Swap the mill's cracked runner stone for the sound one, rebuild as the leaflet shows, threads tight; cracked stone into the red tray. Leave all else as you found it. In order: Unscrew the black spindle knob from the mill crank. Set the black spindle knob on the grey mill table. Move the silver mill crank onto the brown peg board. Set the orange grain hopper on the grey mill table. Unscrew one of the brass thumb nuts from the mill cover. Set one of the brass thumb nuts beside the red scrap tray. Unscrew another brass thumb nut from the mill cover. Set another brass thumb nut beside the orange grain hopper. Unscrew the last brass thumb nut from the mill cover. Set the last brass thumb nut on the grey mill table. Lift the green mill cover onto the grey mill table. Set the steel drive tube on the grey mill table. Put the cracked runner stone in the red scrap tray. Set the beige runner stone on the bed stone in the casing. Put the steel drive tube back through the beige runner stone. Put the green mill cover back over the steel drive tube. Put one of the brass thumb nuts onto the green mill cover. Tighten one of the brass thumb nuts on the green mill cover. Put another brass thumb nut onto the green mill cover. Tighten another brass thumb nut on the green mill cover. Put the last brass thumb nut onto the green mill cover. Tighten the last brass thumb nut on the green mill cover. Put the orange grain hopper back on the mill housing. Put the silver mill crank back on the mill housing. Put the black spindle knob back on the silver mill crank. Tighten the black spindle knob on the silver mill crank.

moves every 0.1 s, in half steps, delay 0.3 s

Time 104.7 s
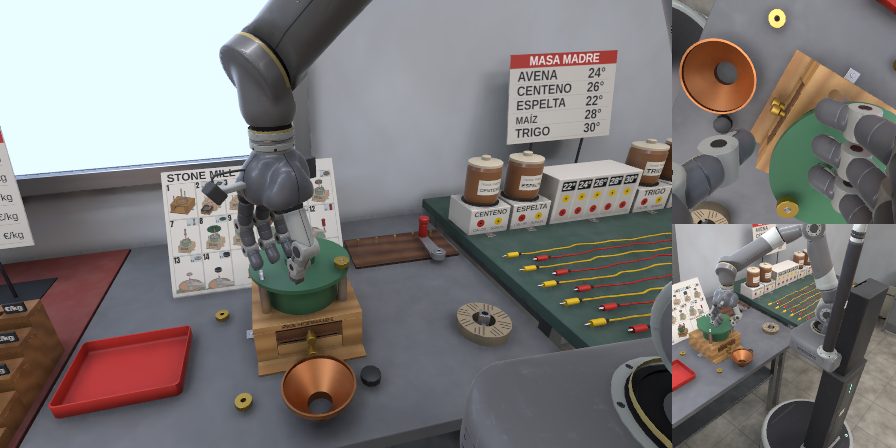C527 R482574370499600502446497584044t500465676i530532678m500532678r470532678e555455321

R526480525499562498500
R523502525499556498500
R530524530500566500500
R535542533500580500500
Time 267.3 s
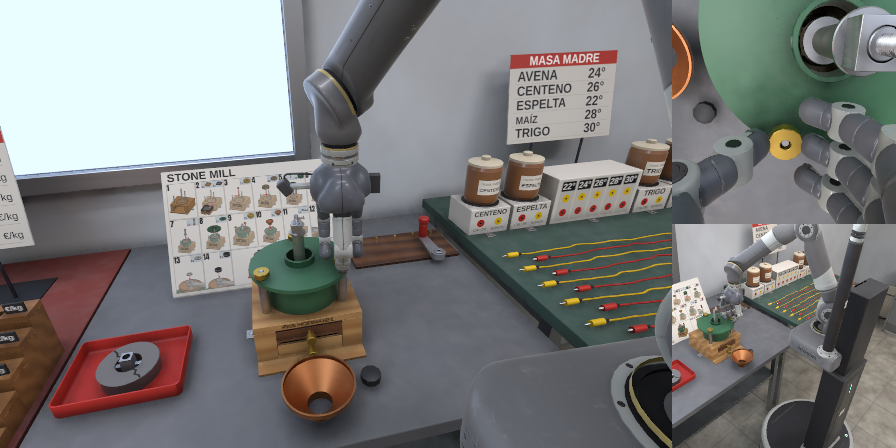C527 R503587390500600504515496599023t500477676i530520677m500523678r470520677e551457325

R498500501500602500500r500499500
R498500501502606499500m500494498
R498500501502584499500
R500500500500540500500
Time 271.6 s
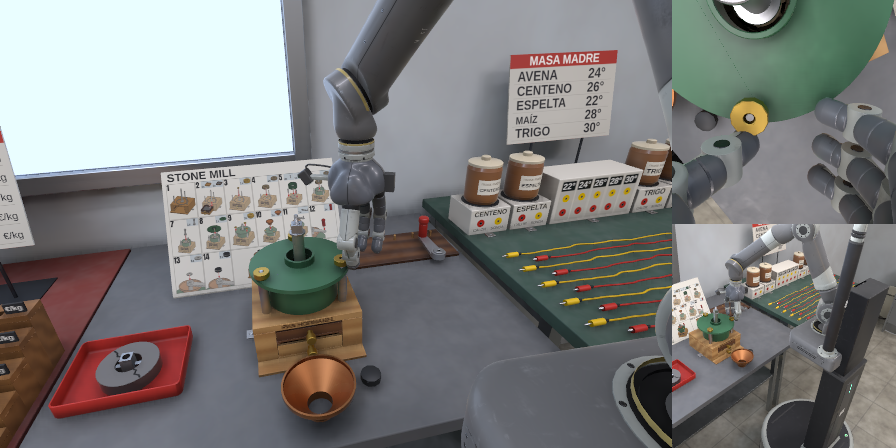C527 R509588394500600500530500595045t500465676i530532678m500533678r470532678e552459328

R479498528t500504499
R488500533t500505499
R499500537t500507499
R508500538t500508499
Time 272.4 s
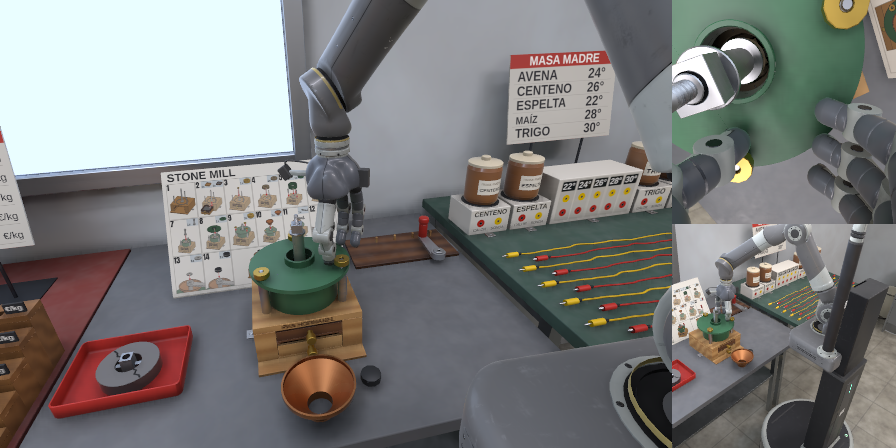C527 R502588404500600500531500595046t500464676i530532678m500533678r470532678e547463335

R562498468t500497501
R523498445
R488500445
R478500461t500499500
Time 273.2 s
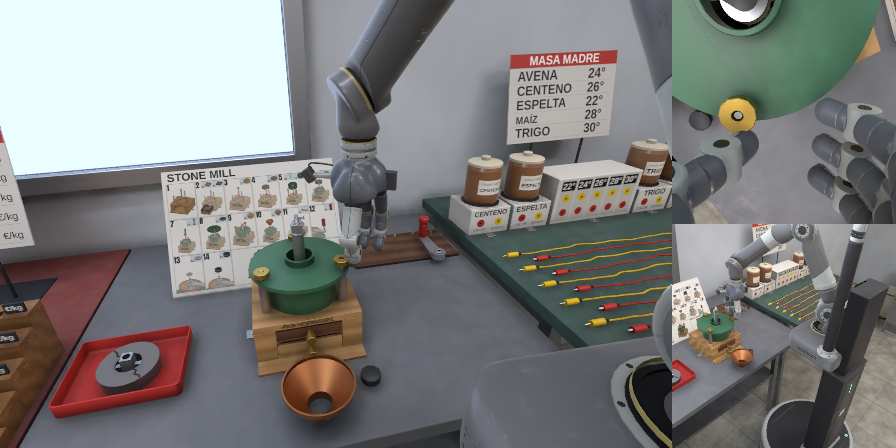C527 R512587396500600500531500595042t500468675i530532678m500533678r470532678e553458329

Rt500495501
R489500496
R480500491
R470500491t500496501
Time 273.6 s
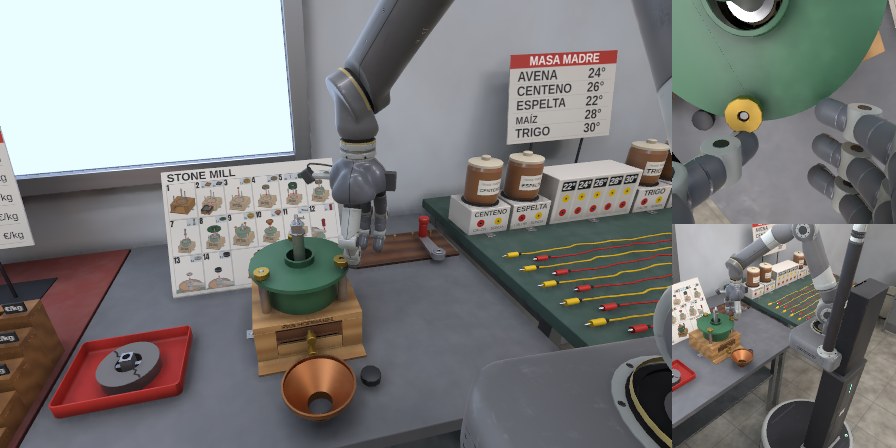C527 R511587396500600500531500595043t500467676i530532678m500533678r470532678e553458329

R463500499t500497500
R464500509
R468500518t500503499
R477498526t500505499
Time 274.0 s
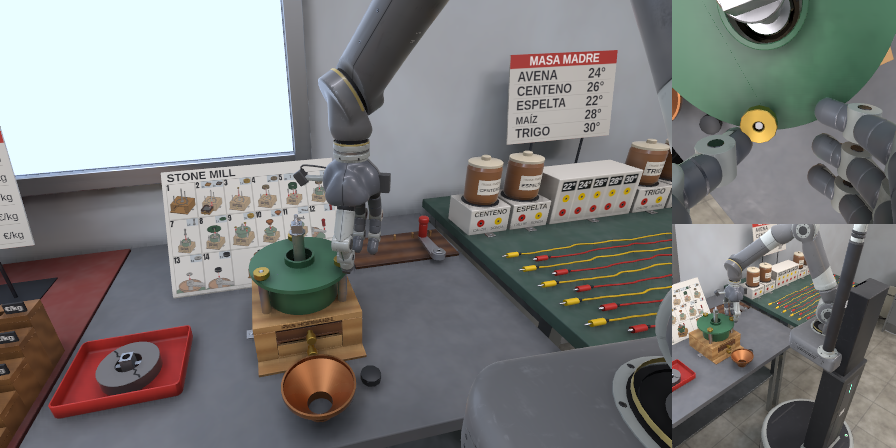C527 R508588394500600500530500595049t500461677i530532678m500533678r470532678e552459328

R488500533t500507499
R496500537t500508499
R505500537t500509499
R514500543t500510498
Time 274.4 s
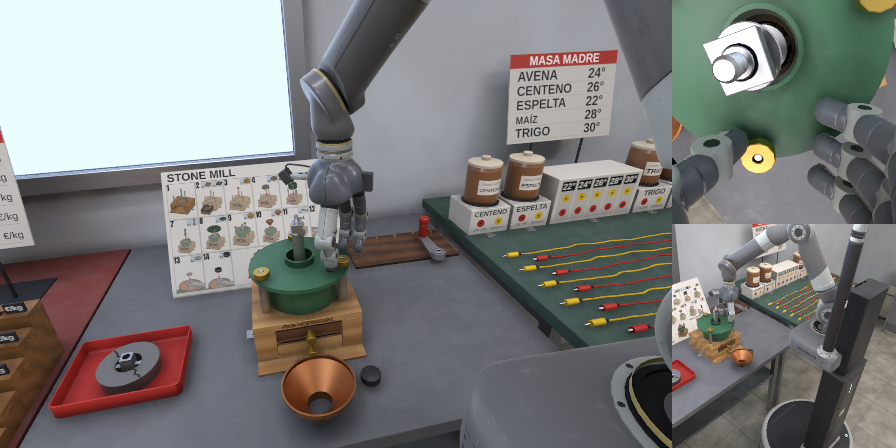C527 R501588398500600500531500595051t500459677i530532678m500533678r470532678e548461332

R524500548t500509498
R541500534t500505499
R565500501t500499501
R562498468t500497501
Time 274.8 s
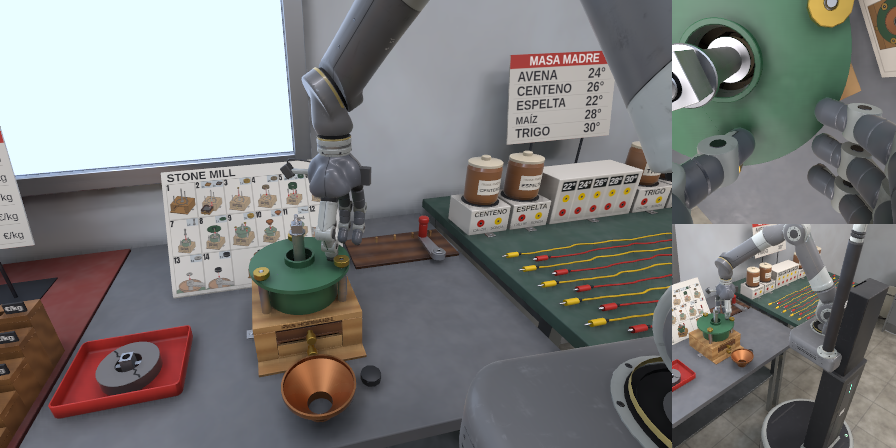C527 R503588407500600500531500595043t500467675i530532678m500533678r470532678e547464337

R523496445
R488500445
R480502460
R480500475
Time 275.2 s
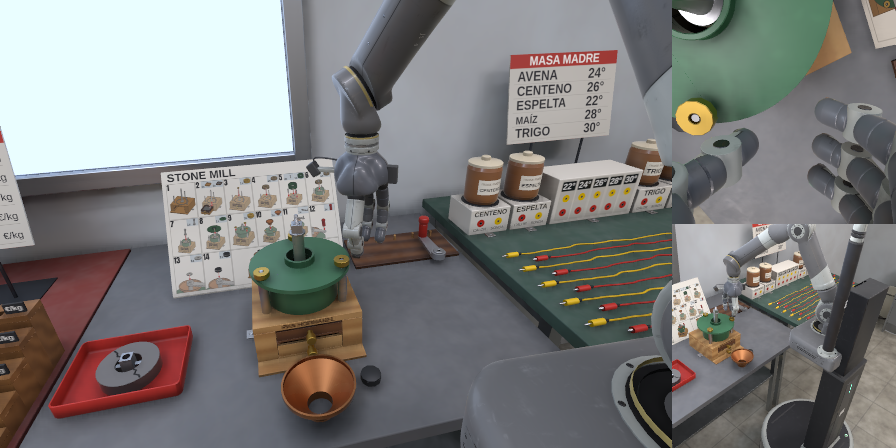C527 R514587402499600500531500595043t500467676i530532678m500533678r470532678e553460332

R475500482t500496501
R467500488
R459500497t500495501
R459500510
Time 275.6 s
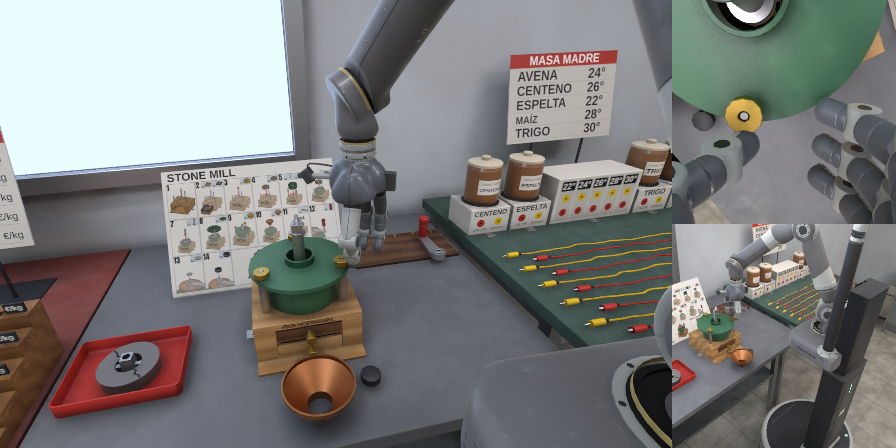C527 R511588395500600500531500595042t500468675i530532678m500533678r470532678e552458329

R468500521t500502500
R479500528t500504499
R488500533t500506499
R498500535t500507499
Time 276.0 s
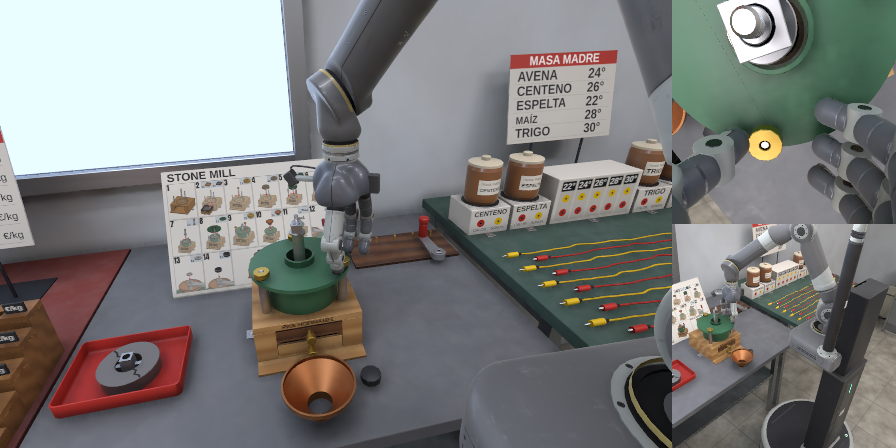C527 R503588395500600500530500595050t500460677i530532678m500533678r470532678e549460330

R508500538t500508498
R515498544t500510498
R522500549t500509498
R539500532
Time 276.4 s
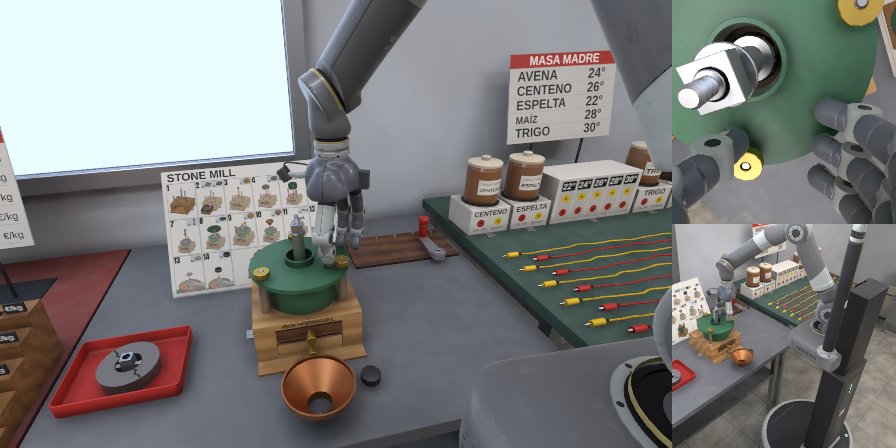C527 R501588400500600500531501595050t500460677i530532678m500533678r470532678e547462333

R565500501t500499500
R562498468t500497501
R523498445
R488500445
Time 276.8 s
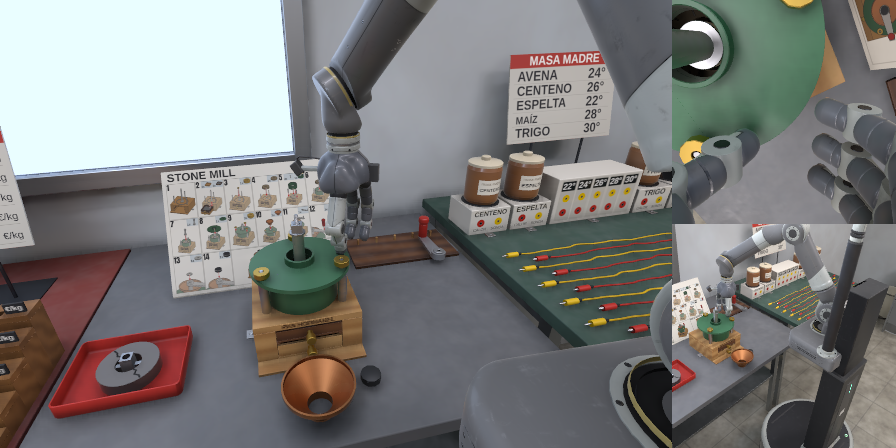C527 R510588407500600500531500595041t500469675i530532678m500533678r470532678e550463336

R480502460
R483500476
R475500482t500497501
R467500488t500496501
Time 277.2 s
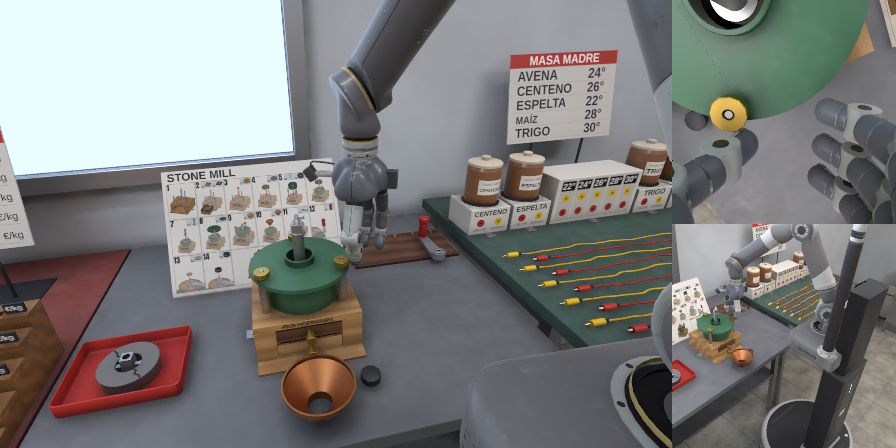C527 R512587398500600500531500595042t500468675i530532678m500533678r470532678e553459330

R459500497
R465500505t500499500
Rt500502499
R499498506t500503499
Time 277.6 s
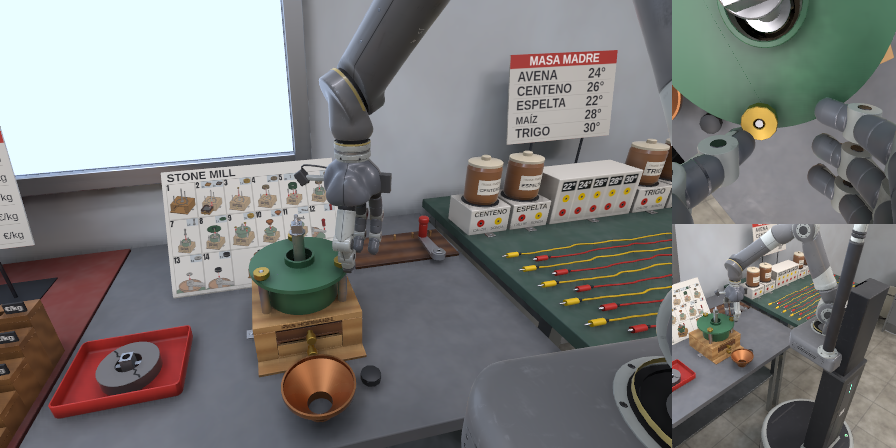C527 R507587393500600500530500595048t500462677i530532678m500533678r470532678e551459329

Rt500504499
R499500506t500506499
R495500509
R484498518t500507499
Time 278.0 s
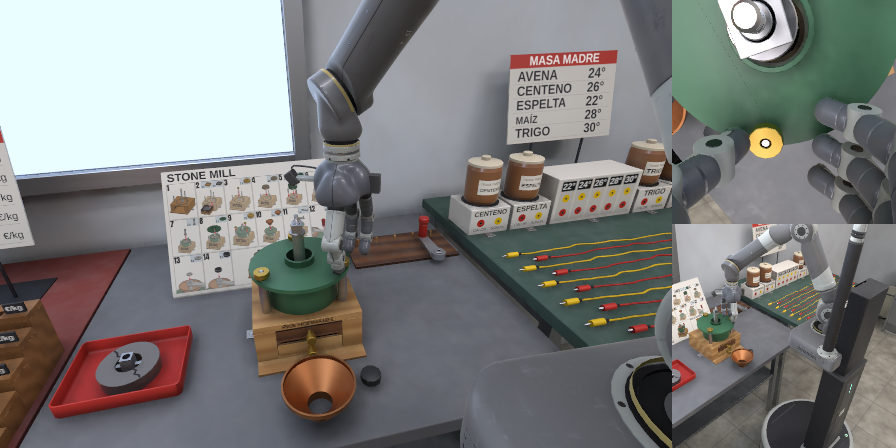C527 R505588394500600500531500595049t500461677i530532678m500533678r470532678e550459329

R482500528t500508498
R488500536t500509498
R498500538t500510498
R508500538t500511498
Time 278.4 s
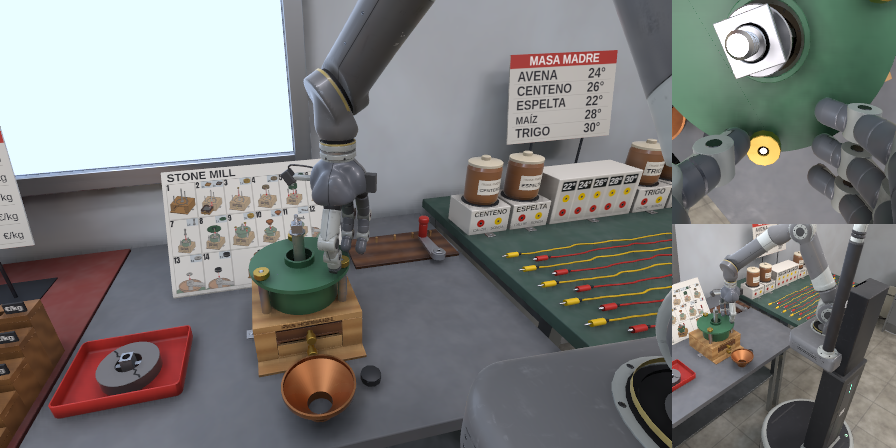C527 R502588396500600500531501595049t500461677i530532678m500533678r470532678e548461331

R517500543t500511498
R524500548
R538500534t500501500
R565500501t500495501
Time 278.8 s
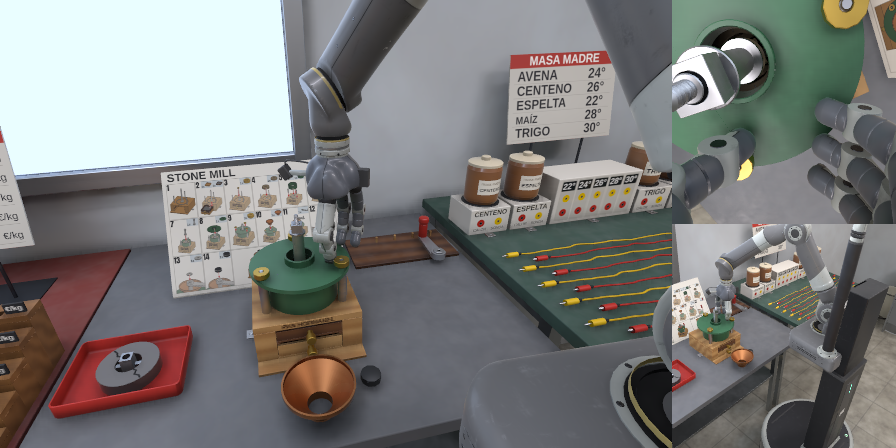C527 R502587404500600500531500595041t500469675i530532678m500533678r470532678e547463335

R560498466
R523498445t500495501
R488500445
R478500461
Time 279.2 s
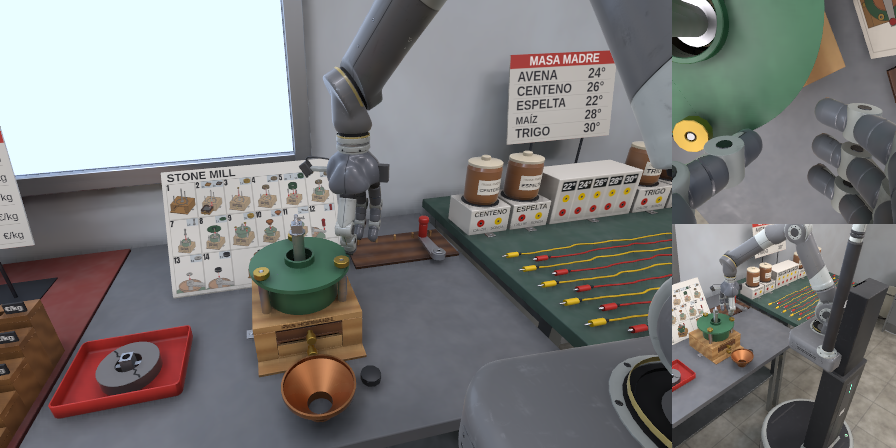C527 R513587405499600500531500595041t500468675i530532678m500533678r470532678e552461334

R483500476
R476500483t500496501
R467500488
R461500496t500495501
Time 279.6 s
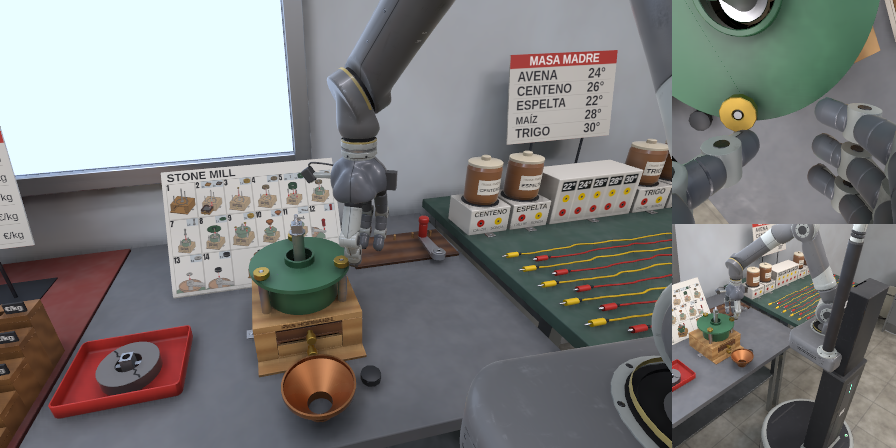C527 R511587396500600500531500595042t500468675i530532678m500533678r470532678e553458329

R459502510
R467504519
R479500528t500504500
R488500533t500506500
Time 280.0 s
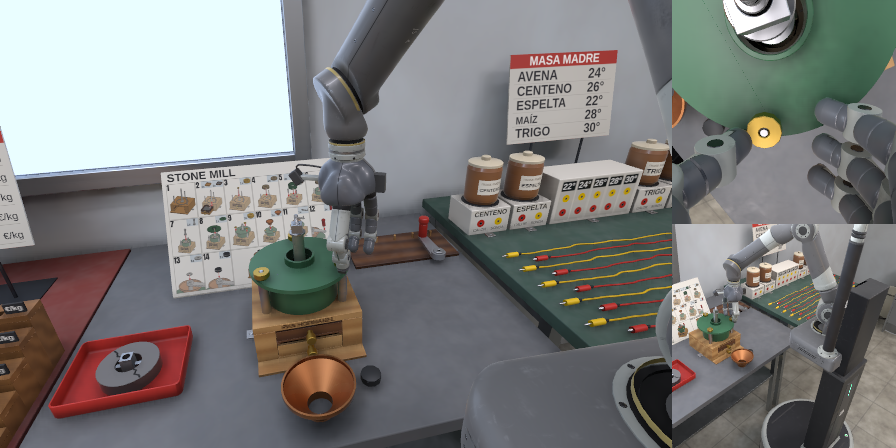C527 R505587394500600500530500595049t500461677i530532678m500533678r470532678e550459329

R496500537t500507499
R505502537t500509499
R514500543t500509498
R524500548t500509498
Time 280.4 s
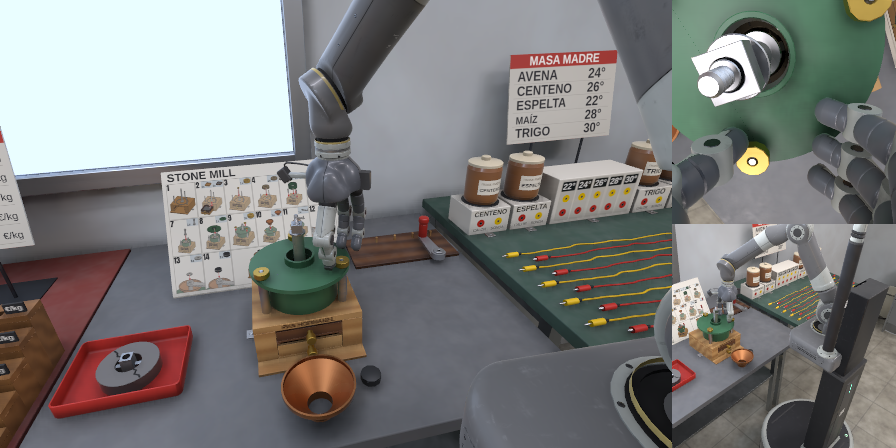C527 R501587399500600499531501595050t500459677i530532678m500533678r470532678e547462333

R539500532t500505499
R565500501t500499500
R562500468
R523498445t500497501
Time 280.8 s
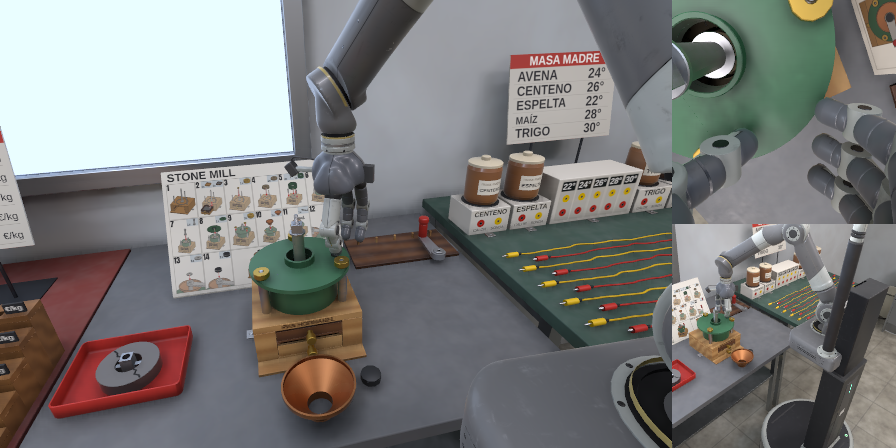C527 R506588408500600500531501595041t500469675i530532678m500533678r470532678e548464337

R488500445
R480500460t500498500
R483500476
R476500483
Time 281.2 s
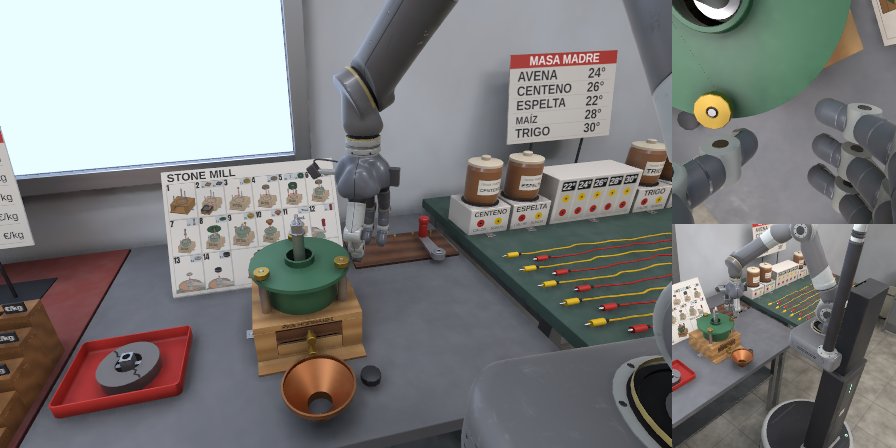C527 R512588399499600500531500595042t500468676i530532678m500533678r470532678e553459330

R467500488t500495501
R461500496t500495501
R459502510
R465504521
